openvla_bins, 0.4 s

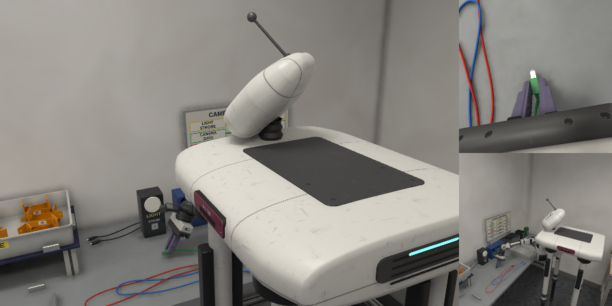R -219 349 1504, -43 90 7, -44 -28 85, 13. Base. Camera 838, -3 -95 -32

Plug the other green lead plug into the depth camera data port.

142 126 131 130 180 145 0 128 128 128
